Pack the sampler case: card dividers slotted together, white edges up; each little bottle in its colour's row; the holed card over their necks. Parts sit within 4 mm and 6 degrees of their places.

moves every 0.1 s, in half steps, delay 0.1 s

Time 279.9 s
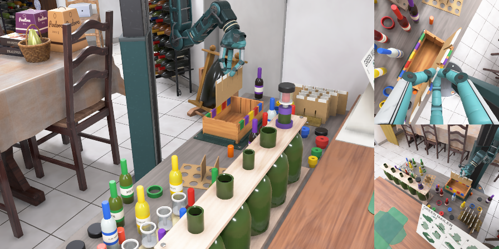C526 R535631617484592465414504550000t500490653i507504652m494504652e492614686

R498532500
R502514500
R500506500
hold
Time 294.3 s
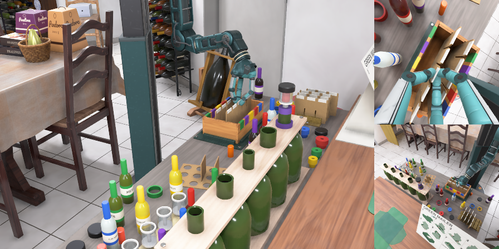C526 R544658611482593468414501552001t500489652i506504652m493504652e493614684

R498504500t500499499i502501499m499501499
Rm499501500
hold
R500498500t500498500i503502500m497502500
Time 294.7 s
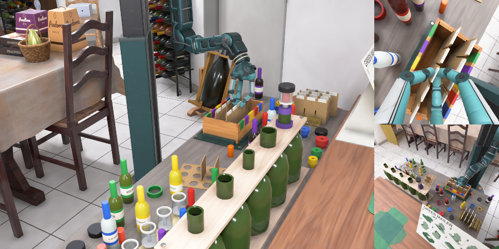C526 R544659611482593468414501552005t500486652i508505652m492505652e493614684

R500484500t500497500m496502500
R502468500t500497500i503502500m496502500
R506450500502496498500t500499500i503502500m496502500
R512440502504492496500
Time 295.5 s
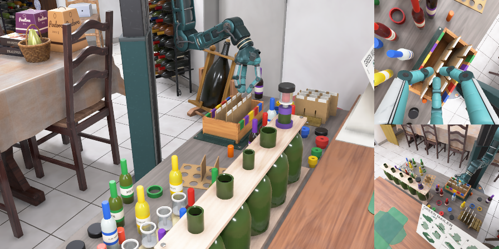C526 R551644612489594469410504544015t500484652i514508653m486508652e497614681

R605488514506482492500
R609490516506480490500
R609490514508480490500
R609490516508480490500
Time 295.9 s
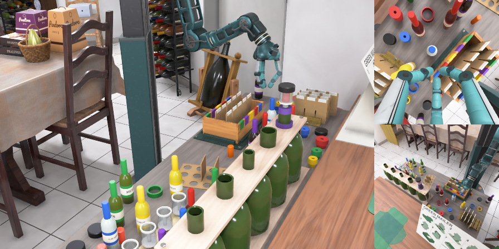C526 R576641615500596473405508530015t500484652i514508653m486508652e509611673

R609490514508480488500
R609492514506478488500
R609492514506480488500
R607494516506480490500
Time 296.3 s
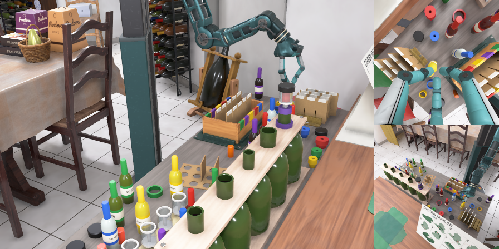C526 R599640619510597478402514517015t500484652i514508653m486508652e522607667

R594508513506482490500
R578526511506484490500
R554548506506486492500
R534558505504486492500
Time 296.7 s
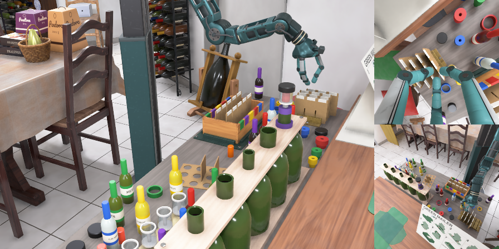C526 R614643621517597483402519507015t500484652i514508653m486508652e530602664

R516554501502488494500
R504540500502492494500
R500520498
R498508500
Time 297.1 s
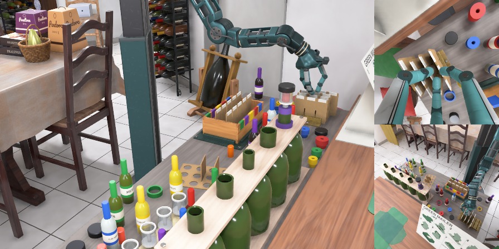C526 R618652621522597486403522501015t500484652i514508653m486508652e531601663

hold
hold
R498510500
R498522498
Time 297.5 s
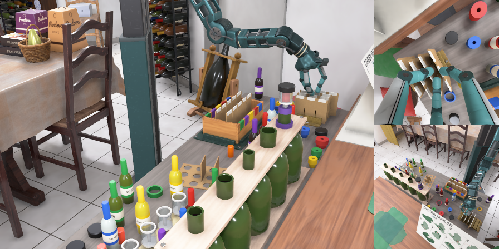C526 R618653621523596486403523501015t500484652i514508653m486508652e531602663

R498528498
R500526500
R500522500
R500516500t500502501i497498500m501499501
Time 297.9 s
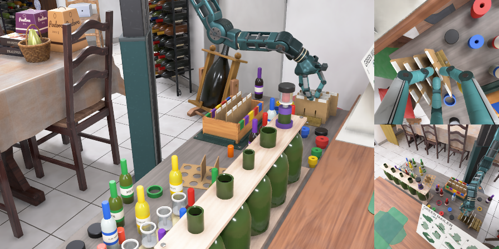C526 R618658621522597486403523501015t500484652i514508653m486508652e531601662

R500508500t500504501i495497500m503498501
R500504500t500505500m504498500
Rt500506500i495497500m505497500
R500504500t500506500i499499500m505497500
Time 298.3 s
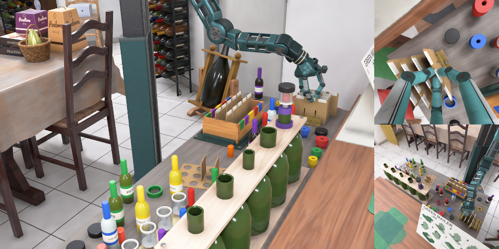C526 R618660621522596486403523501008t500488653i510506653m489506653e531601662

Rt500500499m505497499
Rt500499499m506496499
R500504500t500511494i484491491m513493492
Rt500522488i474485481m524486481
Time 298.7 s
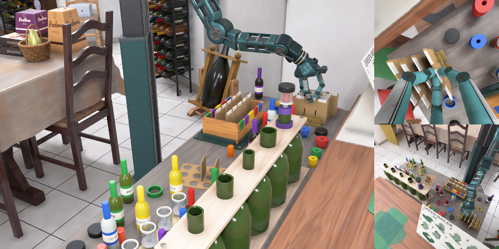C526 R618660621523596486403523501005t500489652i510506654m492504654e531601662

Rt500527483i466480471m531482471
Rm530483473
R500498502
R500486502
R500470500
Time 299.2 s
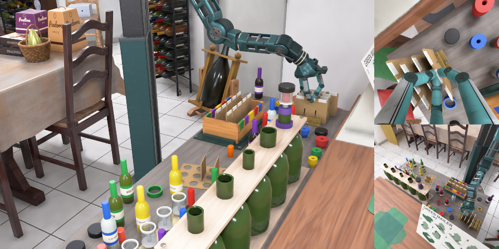C526 R618661621522597486403523501000t500494651i509505653m494503652e531601662

R500454500
R500442500
R498426502
R494414502
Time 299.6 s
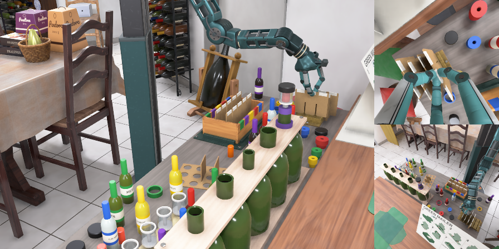C526 R618652621523596486403523501000t500494651i509505653m494503652e530602663

R482406509
R469404517
R449414528500500502500
R433430536
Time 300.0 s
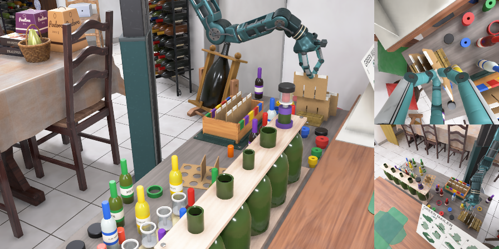C526 R614634623523596486403523501000t500494651i509505653m494503652e530602663

R417454545
R407468545498500502500
R399478537
R395478528498502502500
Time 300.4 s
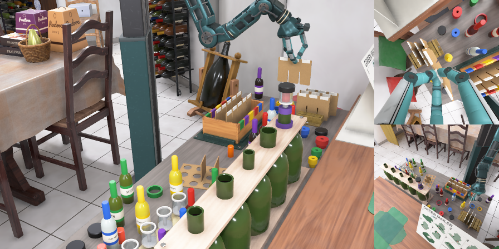C526 R598622631522596485403523500000t500494651i509505653m494503652e521607668

R392480514
R392480500500500504500
R394480488500500504500
R397482477498500502500
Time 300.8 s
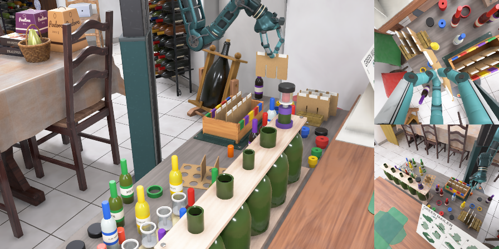C526 R577618635522596484402522501000t500494651i509505653m494503652e508611673

R403492473498500502500
R413506471
R431528476
R451546484
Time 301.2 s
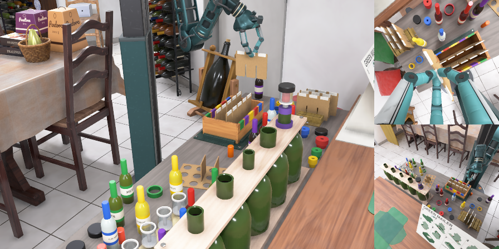C526 R557616630521596483402522501000t500494651i509505653m494503652e500613675

R472556491
R486556494
R496542498
R500528500
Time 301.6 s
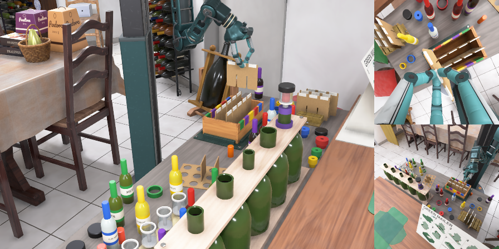C526 R550626627521596483402521501000t500494651i509505653m494503652e494614683

hold
R500504500
hold
hold
R500506500
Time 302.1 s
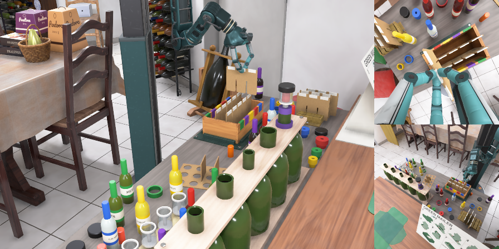C526 R550630627520596483402521501000t500494651i509505653m494503652e493614685

R500512500502502500500
R500518500
R500518500
R500518500500500498500
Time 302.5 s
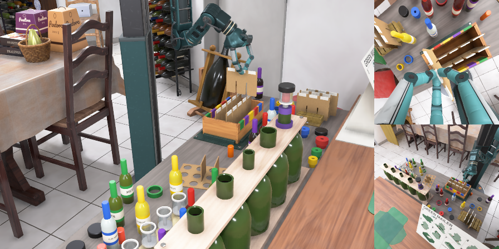C526 R550632627520597484402521502000t500494651i509505653m494503652e492614686

R500518502
R500524502
R500530500
R498540500
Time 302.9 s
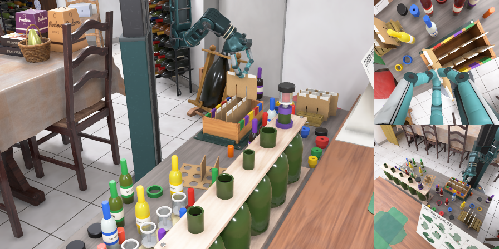C526 R550636627521596484402522502000t500494651i509505653m494503652e491614688

R498550502
R500556502
R500556500
R498556500
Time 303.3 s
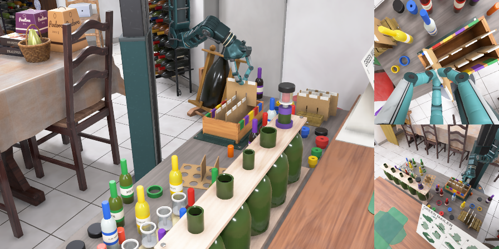C526 R550643627522596484403522502000t500494651i509505653m494503652e489613691

R498554500
R498546502
R498538502
hold
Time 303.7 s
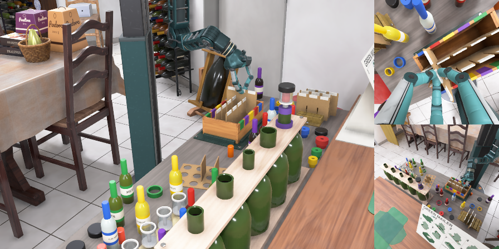C526 R550652627522596483403522502000t500494651i509505653m494503652e488613693

hold
R500508502
hold
R500500500500500500500
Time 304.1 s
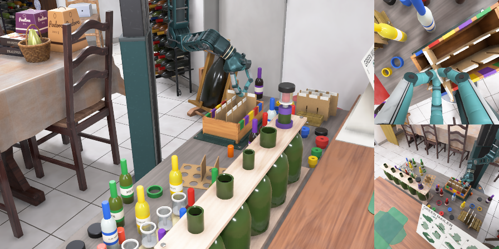C526 R550655627522596484402522502000t500494651i509505653m494503652e487613694

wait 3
Ri467481472
Rt500520487i471483477m525486478
Rt500508495i484491490m512493491
Rt500496500i498499498m498501499
Rt500493501i502501500m494503501
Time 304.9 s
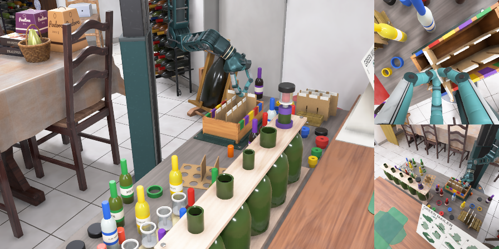C526 R550655627522596484402522502000t500493651i509505653m494503652e487613694

Rt500493501m494503501
Ri501501499m494503501
R500492500t500496501i503502499m495503501
R500482500500500502500t500499500i502501500m498501500
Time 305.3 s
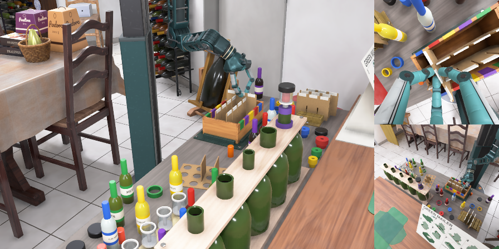C526 R550655627522596483403522502010t500486652i511506653m488507652e487613694

R500474500
R500472502t500501500m502499500
R500478500504500506500t500505500i496498500m505497500
R500490498510500514500i495497500
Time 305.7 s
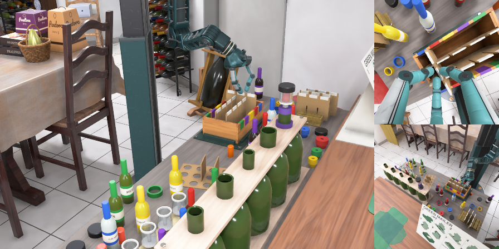C526 R550650627521596484402521502014t500485652i513508653m486508653e488613693

R500500496515500518500t500505500m505497500
R500504496517500519500t500505500i495497500m505497500
R500504496517500519500t500505500i495497500m505497500
R500502496517500519500t500505500
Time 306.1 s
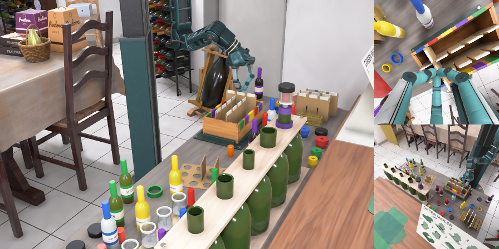C526 R549649627508599494400509503001t500491653i508505653m492504653e494614683

R500506498511500516500t500504498i494496497m507496497
R500512500t500505497i493496496m508496496
R498516502t500505497i493496496
R498520502
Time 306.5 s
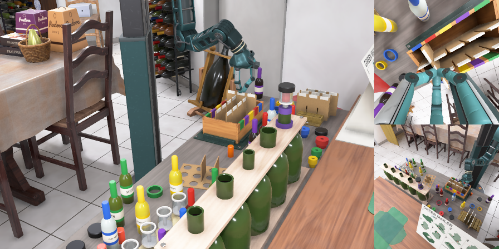C526 R549650627500600500400500504000t500492653i507504654m494504653e496613679

R498522502t500506498
R500524500t500507497i492495495m508495496
R500522500t500516491i480488486m520488486
R498522500t500525483i469482474m530483474
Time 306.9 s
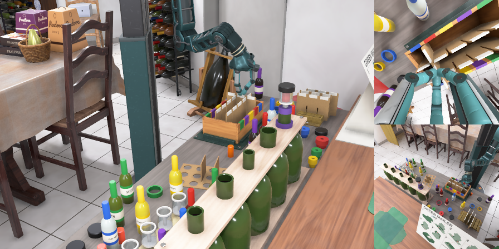C526 R549653627500600500400500504000t500492653i507504654m494503653e496614680

R498518502t500527481i467481470m533481470
hold
hold
R500502500
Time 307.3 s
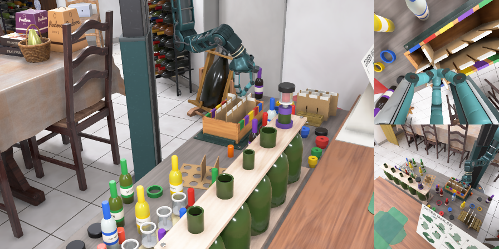C526 R549654627500600499400500504000t500494652i506503653m495503652e496613680

R500486500t500526482i468482471m532482472
R504462500500500498500t500518488i476486480m524486481
R510442500498500496500t500503496i493496493m506496493
R524444501498500494500t500492500i506504499m493504499
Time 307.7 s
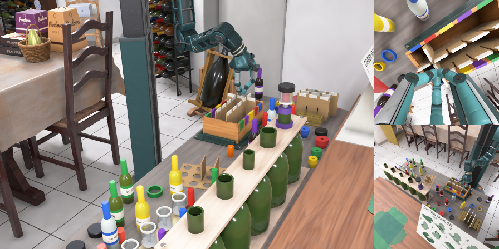C526 R550649627501600500400501504000t500493652i506503653m495503653e497613679

R542456501498500494500t500491501i508504500m492505500
R568474500498500494500t500493501
R588488501496500494500
R602498503496498492500
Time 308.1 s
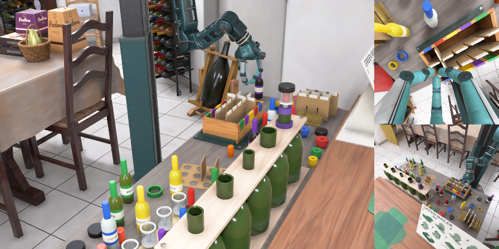C526 R558642627504600498400504504012t500485652i512507652m488507652e500613675

R606500502494498490500
R608500502494500490500
R608500502496500490500
R608500500496500490500
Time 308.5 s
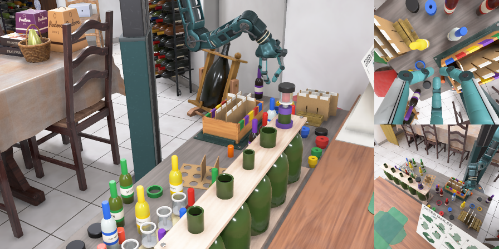C526 R582642627510599494401510503015t500484652i514508653m486508652e512610669

R608500500494500490500
R608500502494500490500
R606502502494500490500
R596508501496500492500
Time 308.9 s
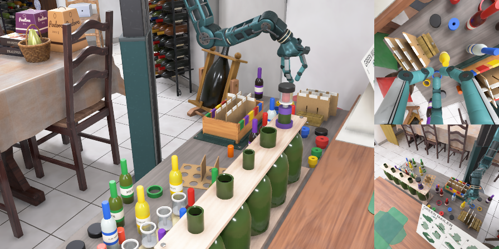C526 R601642628515598491401515502015t500484652i514508653m486508652e522606667

R582518501496500492500
R560536500496498492500
R540550499496498492500
R520548499
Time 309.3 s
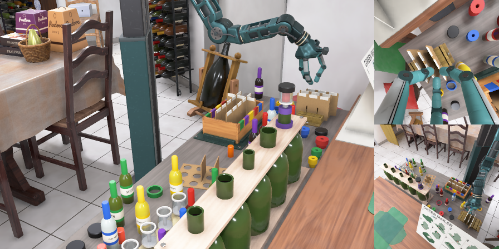C526 R619645628519597488402520501015t500484652i514508653m486508652e532601665

R506536500498500496500
R500518500
R498508500
hold
